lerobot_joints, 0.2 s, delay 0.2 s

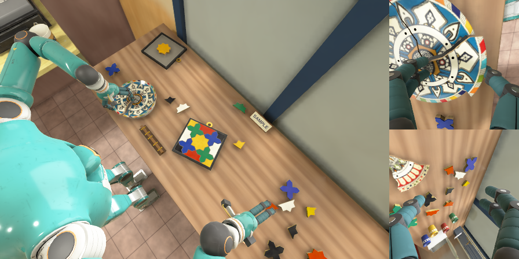R joints 105 118 -88 124 64 -63 42, 477 -517 996, 54 -36 -76, 83 10 55, 96, tips 0 -59 145, 12 58 146, -12 51 146. L joints 72 78 -49 139 -100 88 -114, 371 219 874, 12 -3 -99, -97 19 -13, 87, tips 0 54 146, 12 -50 146, -12 -49 146. Torso joints 424. Base. Camera 389 -332 1636, 19 26 -94, 76 -65 -3
{"right_j1.pos": 104.7, "right_j2.pos": 117.5, "right_j3.pos": -87.7, "right_j4.pos": 123.9, "right_j5.pos": 63.6, "right_j6.pos": -63.2, "right_j7.pos": 42.2, "right_grip.pos": 76, "right_thumb_x.pos": 0.0, "right_thumb_y.pos": -58.9, "right_thumb_z.pos": 145.3, "right_index_x.pos": 11.5, "right_index_y.pos": 58.4, "right_index_z.pos": 146.1, "right_middle_x.pos": -11.5, "right_middle_y.pos": 50.9, "right_middle_z.pos": 145.7, "left_j1.pos": 71.9, "left_j2.pos": 78.4, "left_j3.pos": -49.2, "left_j4.pos": 138.6, "left_j5.pos": -99.8, "left_j6.pos": 87.8, "left_j7.pos": -114.2, "left_grip.pos": 69, "left_thumb_x.pos": 0.0, "left_thumb_y.pos": 54.2, "left_thumb_z.pos": 145.8, "left_index_x.pos": 11.5, "left_index_y.pos": -49.9, "left_index_z.pos": 146.2, "left_middle_x.pos": -11.5, "left_middle_y.pos": -49.3, "left_middle_z.pos": 146.2, "t1.pos": 424.3, "forward.pos": 0.0, "left.pos": 0.0, "turn_left.pos": 0.0}

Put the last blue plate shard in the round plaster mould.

{"right_j1.pos": 104.7, "right_j2.pos": 117.5, "right_j3.pos": -87.7, "right_j4.pos": 123.9, "right_j5.pos": 63.6, "right_j6.pos": -63.2, "right_j7.pos": 42.2, "right_grip.pos": 76, "right_thumb_x.pos": 0.0, "right_thumb_y.pos": -58.6, "right_thumb_z.pos": 145.3, "right_index_x.pos": 11.5, "right_index_y.pos": 58.1, "right_index_z.pos": 146.3, "right_middle_x.pos": -11.5, "right_middle_y.pos": 50.7, "right_middle_z.pos": 145.7, "left_j1.pos": 70.4, "left_j2.pos": 77.9, "left_j3.pos": -50.1, "left_j4.pos": 137.9, "left_j5.pos": -102.0, "left_j6.pos": 86.8, "left_j7.pos": -114.8, "left_grip.pos": 57, "left_thumb_x.pos": 0.0, "left_thumb_y.pos": 49.4, "left_thumb_z.pos": 146.1, "left_index_x.pos": 11.5, "left_index_y.pos": -46.2, "left_index_z.pos": 146.6, "left_middle_x.pos": -11.5, "left_middle_y.pos": -44.4, "left_middle_z.pos": 146.3, "t1.pos": 424.3, "forward.pos": 0.0, "left.pos": 0.0, "turn_left.pos": 0.0}
